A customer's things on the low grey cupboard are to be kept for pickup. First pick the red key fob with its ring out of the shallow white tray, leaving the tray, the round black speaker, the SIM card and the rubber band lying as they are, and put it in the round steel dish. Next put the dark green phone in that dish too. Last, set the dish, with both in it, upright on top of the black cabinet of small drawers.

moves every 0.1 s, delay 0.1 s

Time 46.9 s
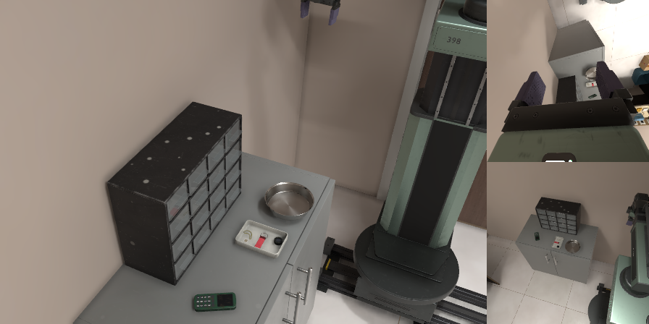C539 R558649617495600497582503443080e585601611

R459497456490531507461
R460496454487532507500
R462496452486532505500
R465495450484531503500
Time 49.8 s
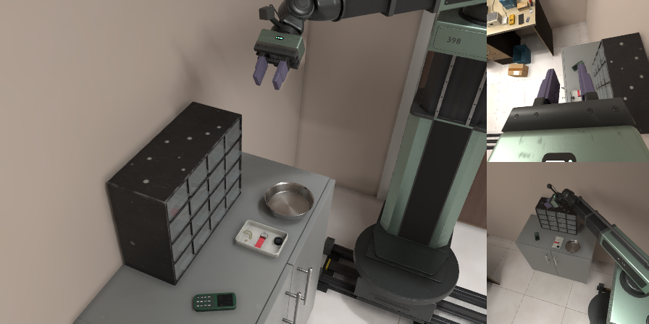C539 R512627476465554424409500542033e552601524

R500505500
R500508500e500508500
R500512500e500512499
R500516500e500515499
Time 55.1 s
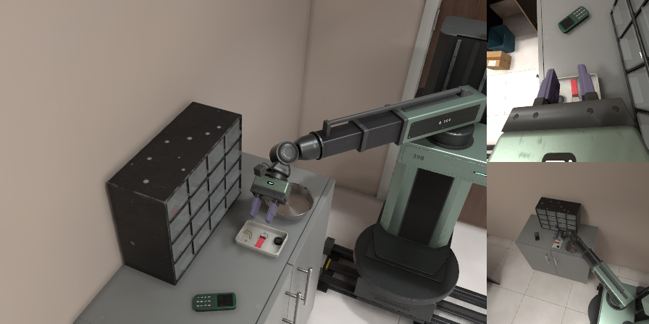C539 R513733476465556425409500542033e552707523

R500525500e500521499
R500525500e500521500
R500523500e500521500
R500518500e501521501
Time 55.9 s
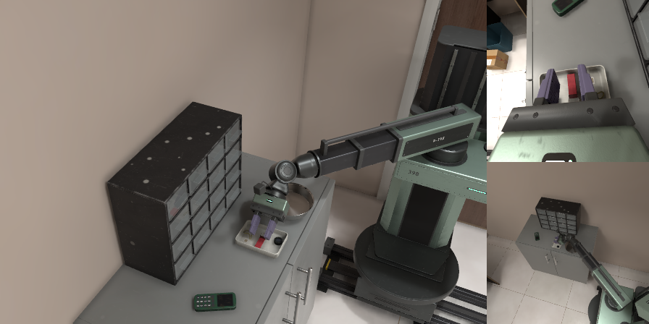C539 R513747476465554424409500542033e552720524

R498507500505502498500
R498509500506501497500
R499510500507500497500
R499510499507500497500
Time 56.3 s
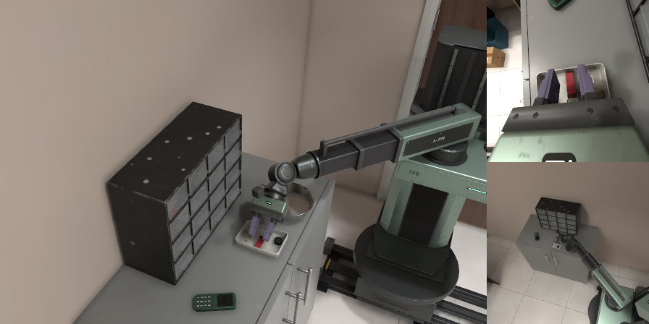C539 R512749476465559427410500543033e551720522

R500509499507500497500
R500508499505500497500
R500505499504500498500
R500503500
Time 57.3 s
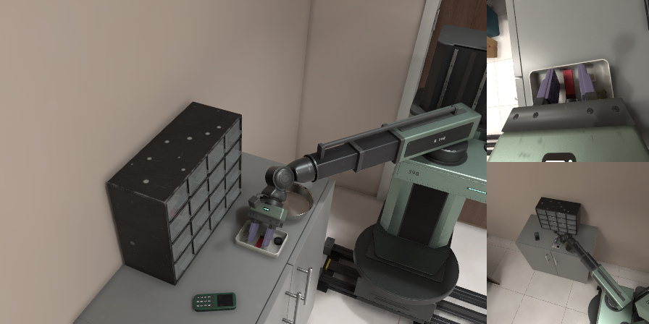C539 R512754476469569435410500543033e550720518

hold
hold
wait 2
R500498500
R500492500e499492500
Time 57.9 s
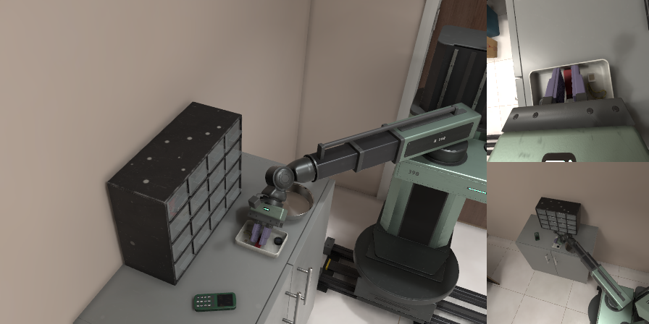C539 R512754476469569435410500543016e550720518

R500486500e499486500
R500486500e499486500
R500492500e499492500
hold
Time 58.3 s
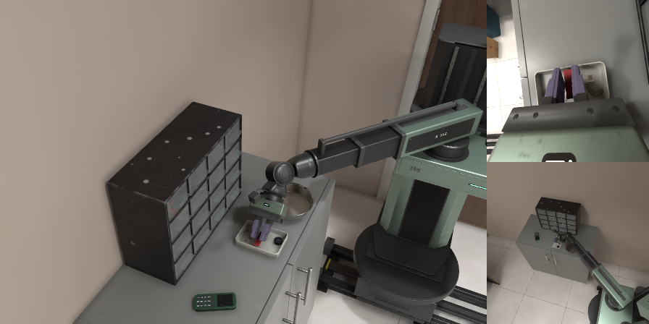C539 R512749476469569435410500543016e550715518

hold
R500493500495500502500
R502485502490500505500
R507476509485501507500
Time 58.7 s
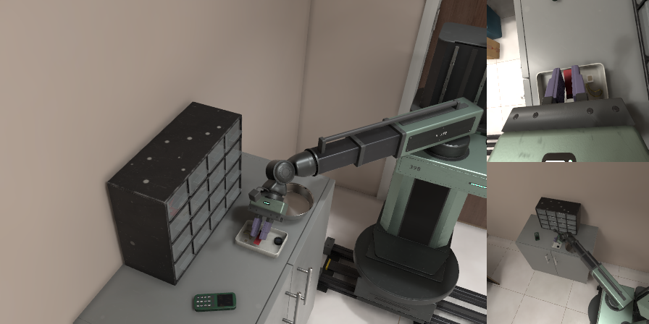C539 R512747476468567433410500543016e550715519

R512471518482504509500
R521477532486508507500
R529488542492511504500
R534496545497512502500
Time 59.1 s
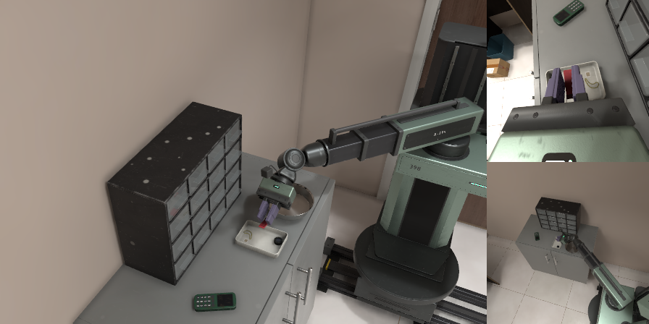C539 R517737484457547423413500549016e561714531

R534499545500512501500
R530500541500510500500
R526500536500509499500
R520501527500507500500
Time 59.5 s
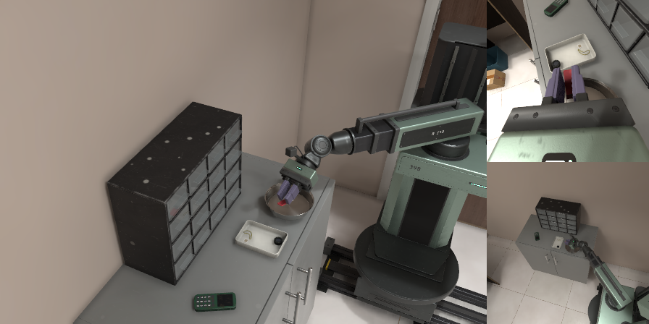C539 R533736506442544431423500564016e586715549

R514500518501505500500
R507501509
R502500502500501500500
R500500500
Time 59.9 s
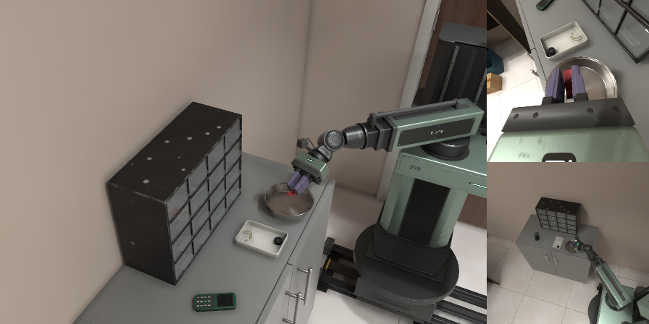C539 R538736513438544435427500569016e592715552

hold
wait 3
R500500499
hold
hold
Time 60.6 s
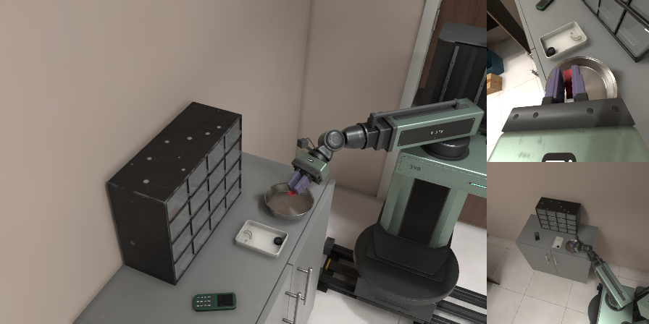C539 R538736512438544435428500569016e592715552

hold
R500505500502500498500
R500510500505500495500
R500513500506500494500
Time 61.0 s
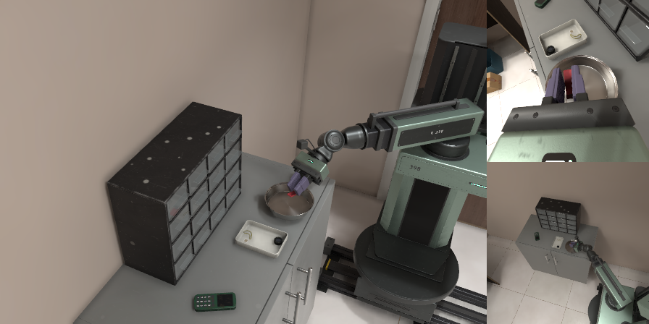C539 R538738512440548436427500569016e591715551

R499514500507500493500
R499515499507500492500
R499515499508500493500
R499514500508500493500
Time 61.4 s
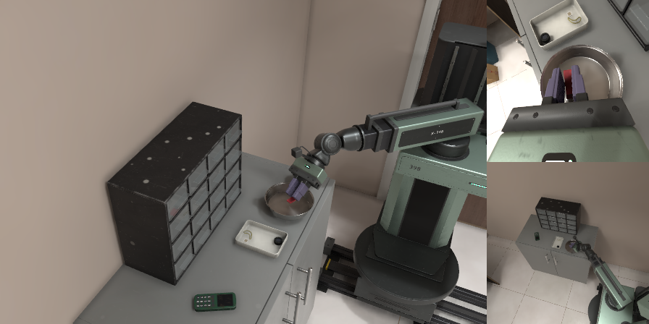C539 R538743512445559441427501569016e589715549

R499513500507500493500
R499512499507500493500
R500511499507500494500
R500509499506500495500
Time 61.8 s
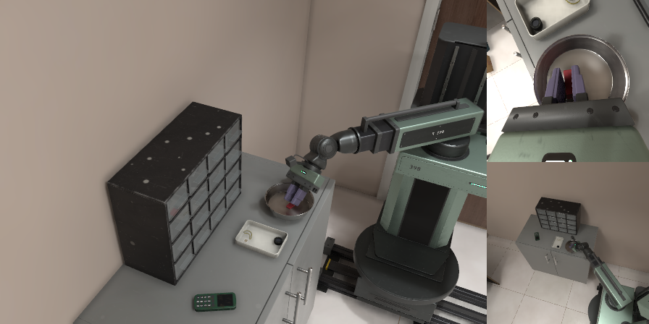C539 R537749512451571449428500569016e585715546

R500506500504500496514
R500503500
R500501500
hold
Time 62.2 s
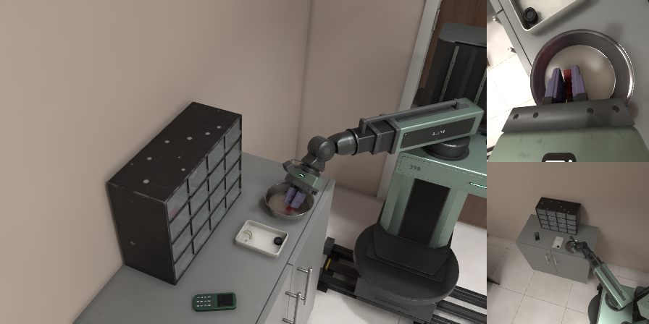C539 R537751512454575452428500569016e583715544

hold
hold
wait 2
R500494500496500503500
R500486499491499508500
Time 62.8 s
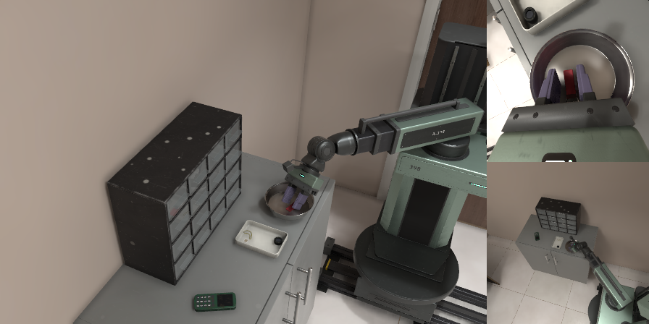C539 R537751512454575452428500569030e583715544

R499476497487499513500
R495468493483499517500
R486464483483499518500
R476462473483499519540
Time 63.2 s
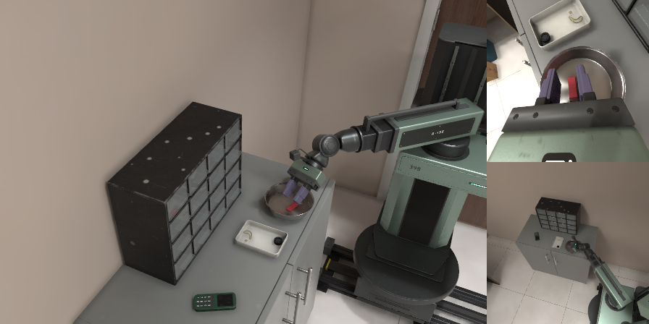C539 R536742510444555439426500568030e587715548

R468462467484500519540
R464464465486503517540
R460468465488506515536
R457472466489509512500
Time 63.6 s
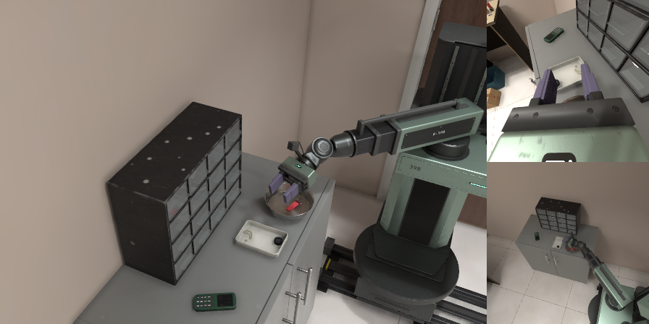C539 R521725494431521431429496570057e576715536

R455478466490512509500
R457483467492514506500
R468489473494512504500
R479493481496509502500
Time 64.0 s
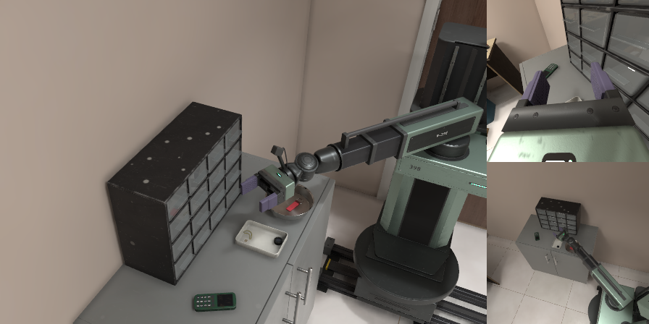C539 R504717482419505441441498581071e566715522

R484494484497507501500
R484495484497506501500
R484496483497507501500
R478497474496511500500
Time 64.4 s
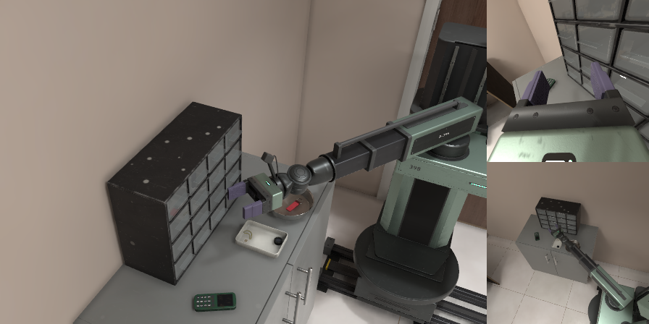C539 R495715474413500451451501587071e559715511

R469498463495516499500
R469505456497519496500
R475515455499519490500
R484526454503516484500
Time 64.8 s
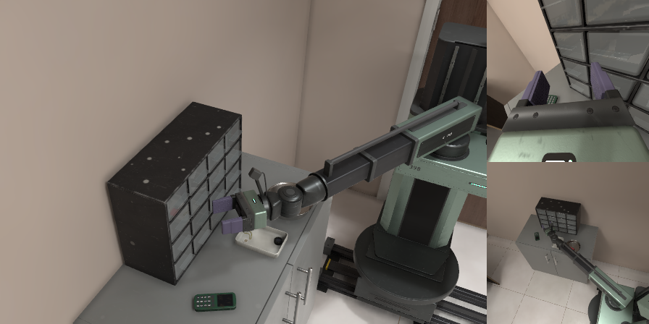C539 R482716457403502475475508596071e548715480

R492535454506512480500
R500536458507507479500
R505533463506503481500
R507525472505501485500
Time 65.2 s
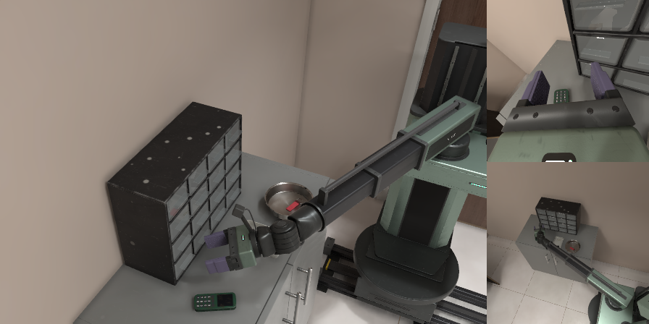C539 R480730438405531491492504600071e544715457

R506518480504500489500
R504510489502499493500
hold
hold
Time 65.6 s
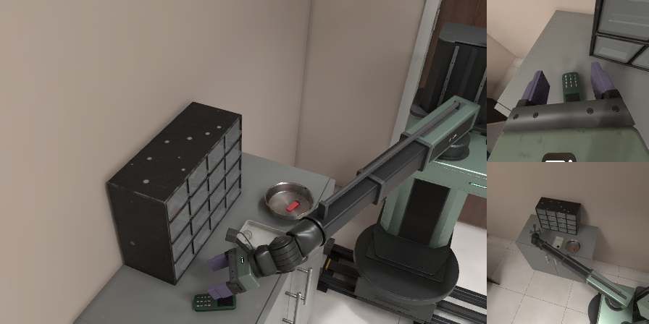C539 R482736430410544493492500600071e544715451

hold
hold
R500504500e500504500
R500512500e500511500
R500519500e499518500
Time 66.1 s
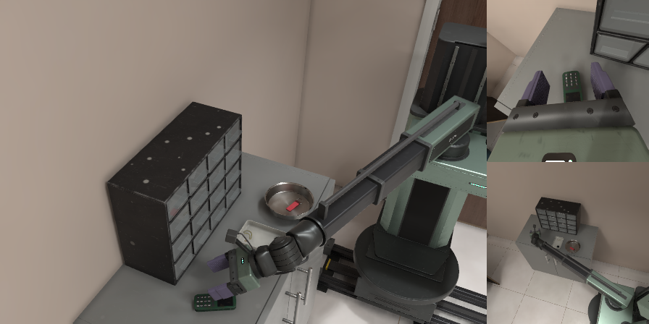C539 R482737430411544493492500600071e544715451

R500522500e499521500
R500520500e500520499
R500513500e500513499
hold
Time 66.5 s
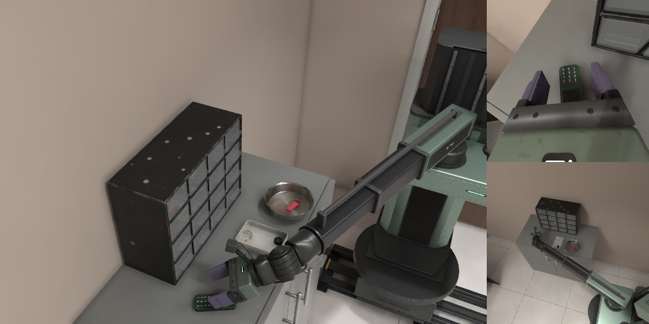C539 R482746430411544493492500600071e543724451

hold
R499503500500500498500
R499507499500500495500
R499510499501500493500
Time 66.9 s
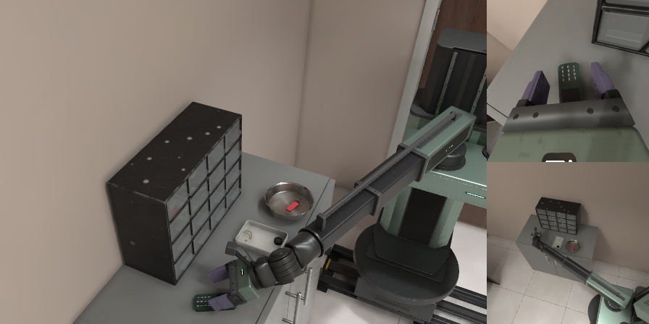C539 R482747430411545493492500600071e543725451

R499511499501500493500
R499511500500500493500
R499510500500500493482
R499508500500500494500
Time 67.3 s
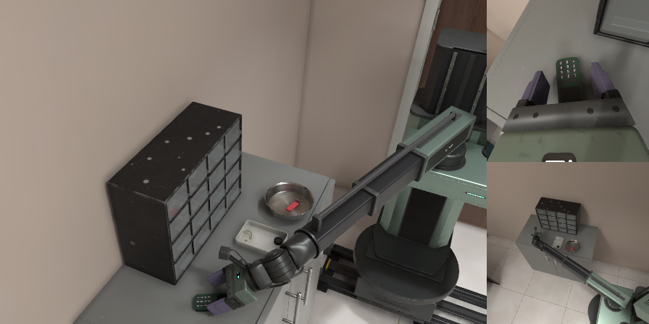C539 R482752430416555493492500600071e540725450

R499506500500501496500
hold
R500501500501500499500
hold
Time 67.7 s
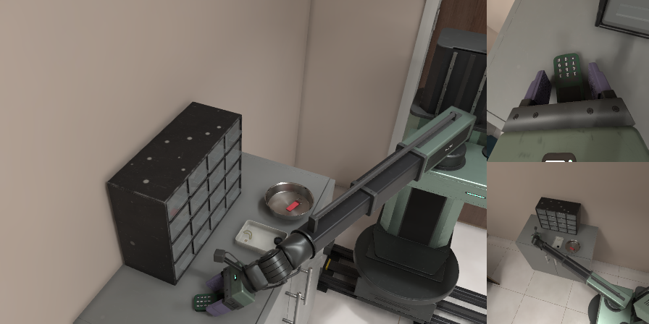C539 R481754430420560494493500600057e538725450

R500500500500500500460
R500500501500500500460
R500500501500500500490
R500500500500500500490
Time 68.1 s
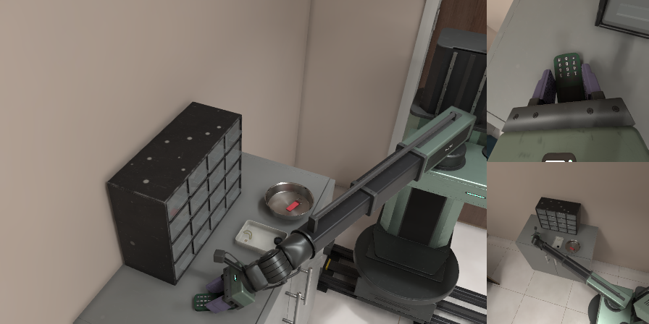C539 R481754430420560494493500600045e538725450

R500500500500500500490
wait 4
R500498500
R500491500e500491500
R500482500e500483500
R500478500e500479500
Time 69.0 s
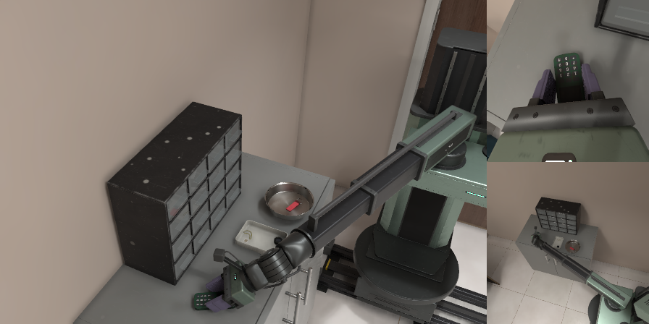C539 R481752430420560494493500600045e538721450

R500479500e500480500
R500485500e500486500
hold
hold
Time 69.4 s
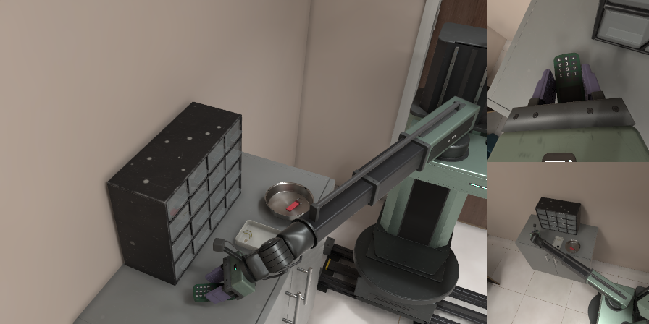C539 R481744430420560494493500600045e538715450

hold
hold
R501498501500500501500
R504492506499500506500
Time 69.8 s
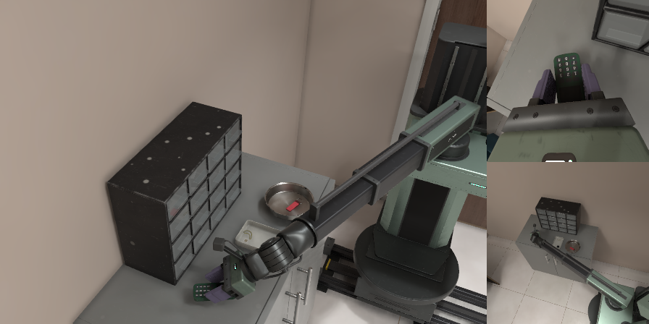C539 R481744430420559494493500600045e539715450

R510486514499501510500
R520486530500502509500
R528491545500503506500
R532495552500504503500
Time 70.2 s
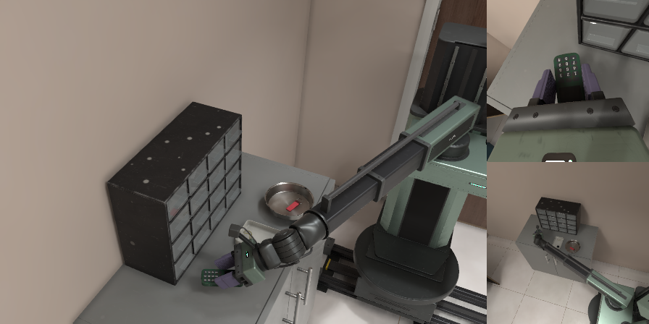C539 R490739443413549496495500600045e550715462

R532499553500504501500
R532500553500504500500
R532500552500504500500
R532501552500504500500
